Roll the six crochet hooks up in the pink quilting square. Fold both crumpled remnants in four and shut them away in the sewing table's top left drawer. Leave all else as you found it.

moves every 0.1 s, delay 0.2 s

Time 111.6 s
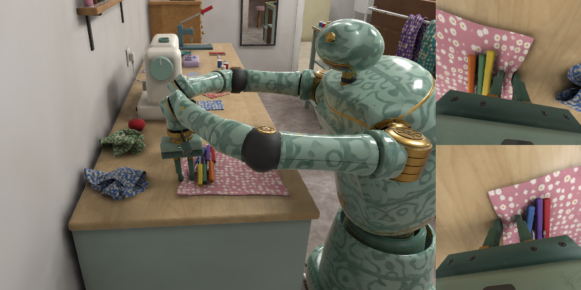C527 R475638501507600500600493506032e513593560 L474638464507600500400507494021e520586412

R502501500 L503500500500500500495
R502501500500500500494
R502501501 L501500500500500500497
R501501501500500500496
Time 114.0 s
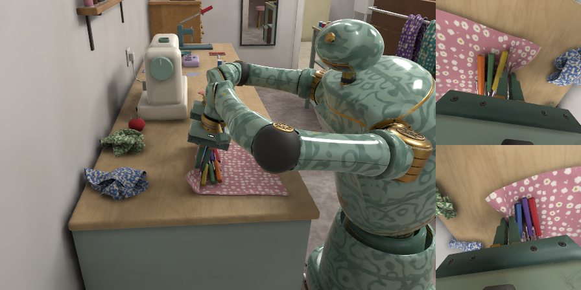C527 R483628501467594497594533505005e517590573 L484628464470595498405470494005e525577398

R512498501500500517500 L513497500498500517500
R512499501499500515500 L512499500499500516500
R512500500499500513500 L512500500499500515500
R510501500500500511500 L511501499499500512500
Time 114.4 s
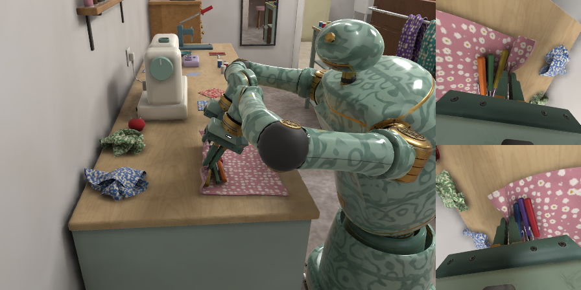C527 R488627501446584497584554505005e518590576 L489626464448585497415448495005e527574394

R510502500501501509500 L511502499499500509500
R509503500500501508500 L510503499499500508500
R509503500500500507500 L509503499499500508500
R506502501500500505500 L506502500
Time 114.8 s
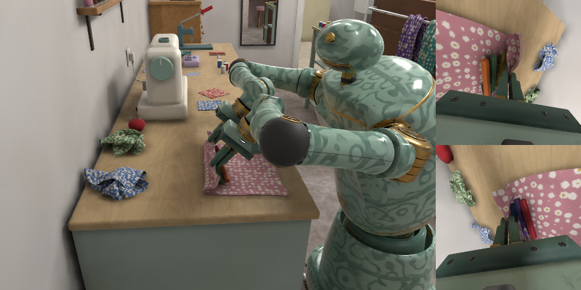C527 R492627501434575496575566504005e518589575 L492626464434575497425434496005e528572395

L503500500
R501499500500500500500
hold
hold
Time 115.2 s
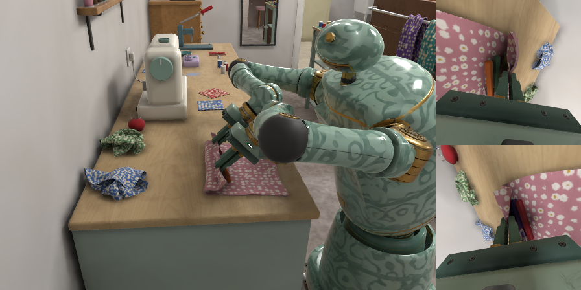C527 R495628501428569496569572504005e517590575 L495628464428570496430428496005e527572397

R501498501500500500523 L501498499500500501523
R501497501 L501496499
R501496500e500500499 L502495500
R502496500e500500498 L502496500
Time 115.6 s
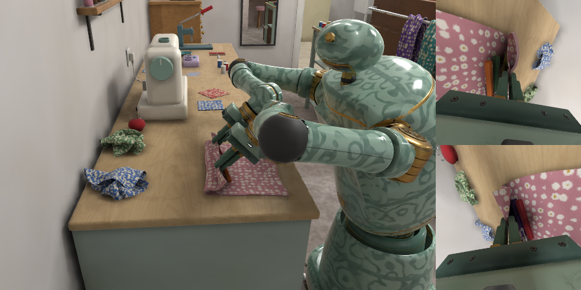C527 R495628501428570496569572504011e517589575 L495628464428570496431428496011e527572397

Le500501499
R501498500
hold
hold
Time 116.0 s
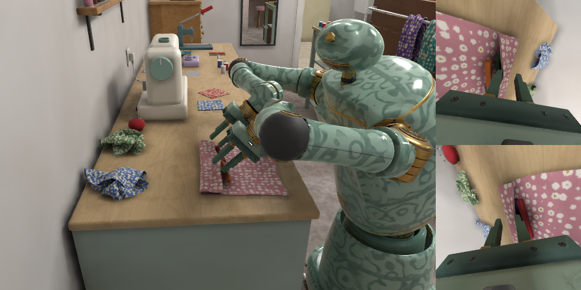C527 R495627501428569496569572504028e518589575 L496626464428569496431428496028e528571397

hold
R506502500500500498500 L507501500500500498500
R512503500501500496500 L513503500500500496500
R516503500501500495500 L515503500500500495500
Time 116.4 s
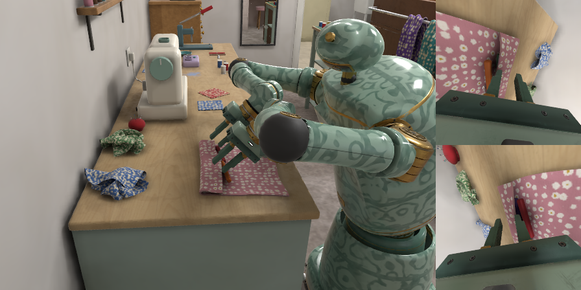C527 R495627501428570496570572504028e518589575 L496626464428569496431428496028e527571396

R517503500500500494500 L516502500500500495500
R517502500500500492500 L517502500501500493500
R518500499500500490500 L518501500501500490500
R519498499501500488500 L519499499500499488500
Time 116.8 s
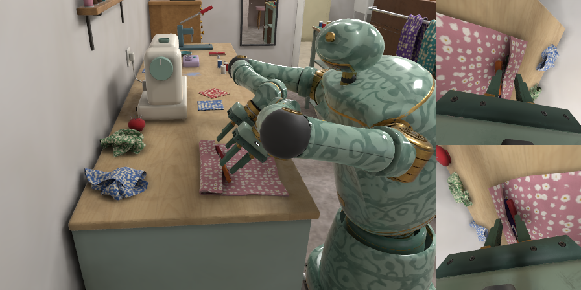C527 R501628501433574496574567504028e517586574 L501628464432574496426432496028e528569397

R519497500501500486500 L519497500500499486500
R518495500501500484500 L519495500500500484500
R518494500501500482500 L518494500501500482500
R518492499501500481500e501496502 L518493500501500481500e502499493
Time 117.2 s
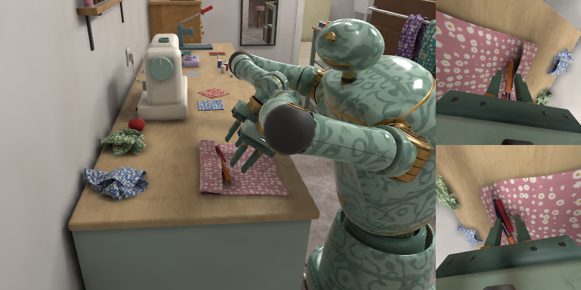C527 R509628502449586497586551505028e518582573 L510627464448585497415448495028e529567396

R519492500500500480500e502495501 L519492500501500480500e503502494
R520494500500500482500e502495501 L520494500501500482500
R522496500501500485500e501494500 L523496500501500484500
R526501500501500488500e499498497 L526501500500500488500
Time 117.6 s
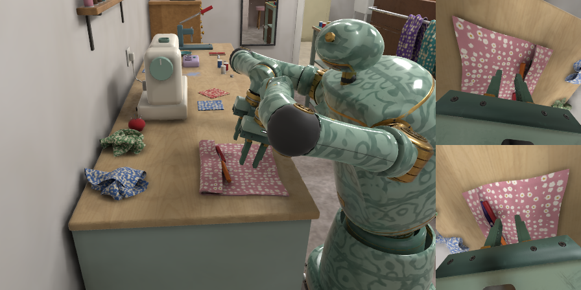C527 R516625502473596498596527505028e519579574 L517624464473596499404473495028e531566393

R529506500501500492500 L528505499500500491500
R530508500500500493500 L531508499500500493500
R529507500500500494500 L529507499500500494500
R518505500 L518505500
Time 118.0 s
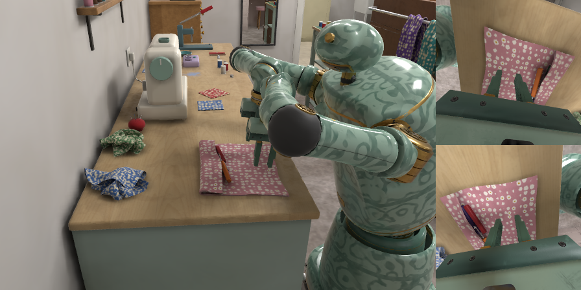C527 R527626502488599499599512506028e519577573 L528626464489599499401489495028e531566393

L507502500
R501500500500500499500
hold
hold
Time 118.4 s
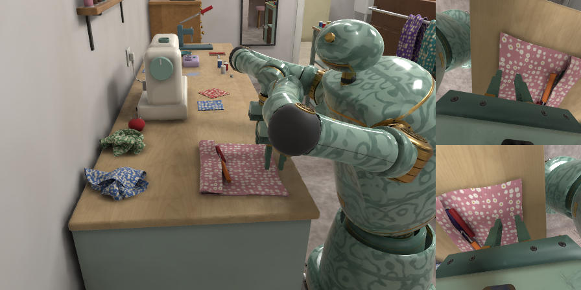C527 R533628502493600500600507506028e518577572 L535628464493600499400493495028e531566393

R503506500500500500518 L501506501500500500518
R506512500 L502512501
R508515500 L503516501
R508514500 L503515500
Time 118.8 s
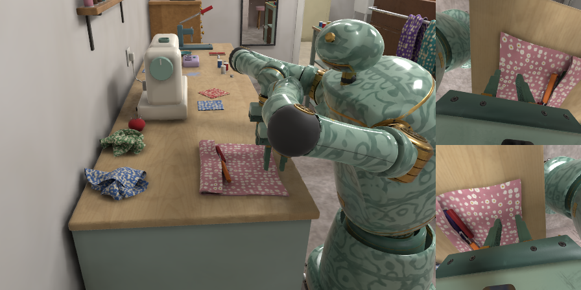C527 R534630502493600500600507506044e518578572 L535629464493600499400493495046e531566393

R507513500 L503513500
R504512500 L502510500
R502510501 L501509500
R501509501 L501508500
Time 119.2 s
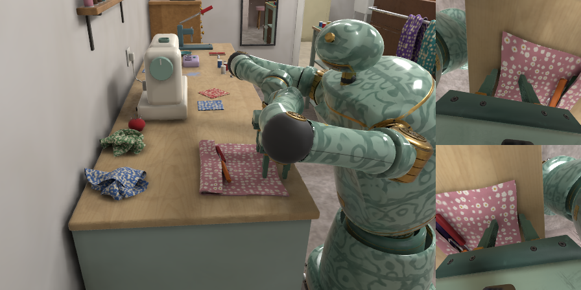C527 R537636502493600500600507506046e517582571 L536635464493600499400493495046e529570394

hold
R501501500 L500501500
hold
hold
R500501500500500500494 L500501500500500500494
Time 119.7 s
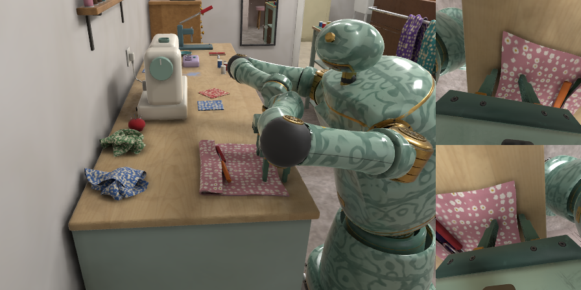C527 R537638502493600499600507506046e516584571 L536638464493600499400493495046e528572394

R499501500 L499501500
R499500500500500500494 L498501500
R498500500 L497501500500500500494
R498500500500500500494
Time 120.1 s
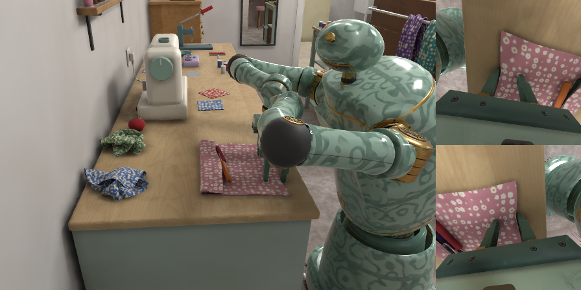C527 R537638502493600499600507506034e516585571 L536638464493600499400493495040e528573394

R498501500 L497501500500499501494
R498501500500500500494
R498500500 L498501500500500500494
R498500500500500500494 L498501500
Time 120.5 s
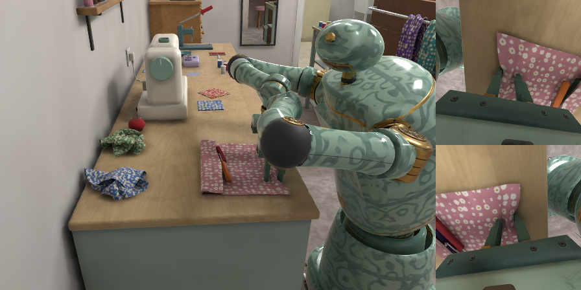C527 R536638502493600499600507506022e516585571 L535638464493600499400493494028e528573394

Re500505500 L498501500500500500494
R499501500500500500495 L498500500
R498500500 L498500500500500500494
R499500500500500500497
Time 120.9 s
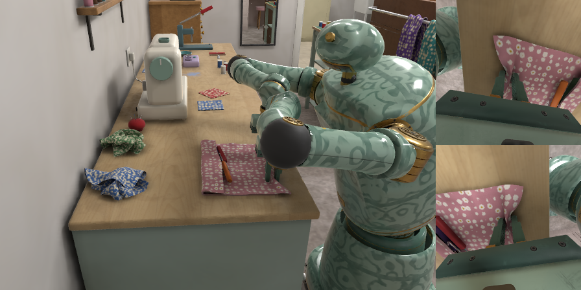C527 R535638502493600499600507506011e516585571 L534638464493600500400493494016e528573394

L500501500500500500497
R500501500500500500497
L500501500500500500497
hold
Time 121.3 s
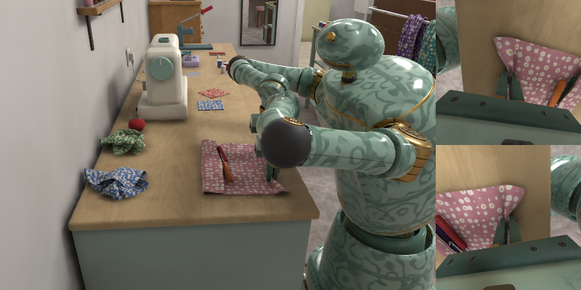C527 R535638502493600499600507506005e517586572 L534638464492600500400492494006e528573394

hold
R498494500500500498500 L499494500500500497500
R495488500500500496504 L497487500500500496500
R493485500500500495500 L495484500500500495504
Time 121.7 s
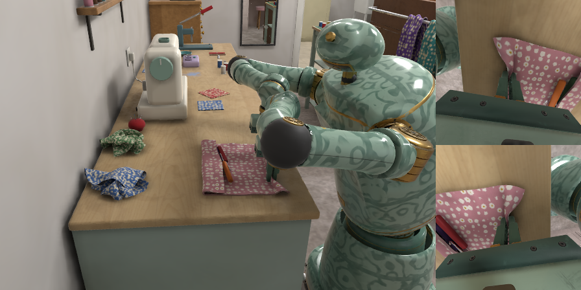C527 R535638502493600499600507506005e517586572 L533638464493600500400493494004e528573394

R492483500500501496500 L494482500500500495500
R488480500500501497500 L490480500
R485477500 L485476500
R483476500 L483475500
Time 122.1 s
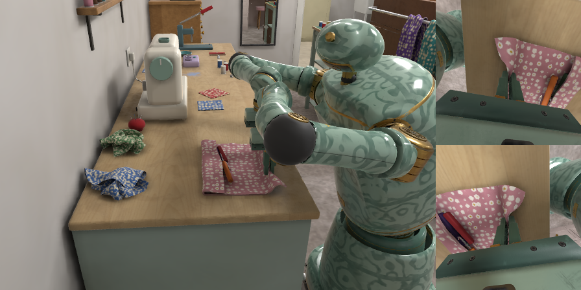C527 R531632502499600499600501506005e518583573 L531631464500600500400500494005e529570393

R482476500 L482476500
R480476500 L480477500
R479477501 L479478501
R477480501 L477481501e499497505
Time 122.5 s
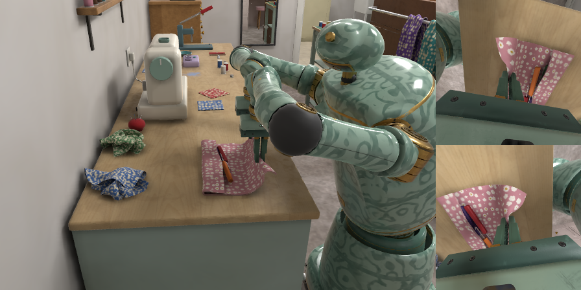C527 R524622502500600499600500505005e519577574 L524621464500600500400500494005e531565393

R474483500 L474485500
R472487500 L472488500
R472489500 L471489500
R473492500e496503492 L473492501
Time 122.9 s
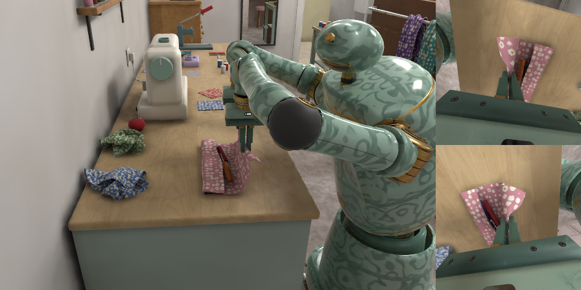C527 R513614502500600500600500505005e520573574 L513613464500600500400500494005e531564394

R473494500 L474495501
R474497500 L474497500
R475499501 L476499500
R476501501 L477501500
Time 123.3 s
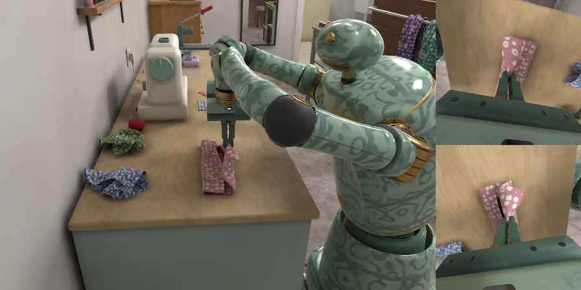C527 R502611502500600500600500505005e519573571 L502611464500600500400500494005e530564398

R478502500 L478502501
R481503500500500499500 L481503500500500500500
R483504500 L483504500500500499500
R484506500501500499500 L484506500
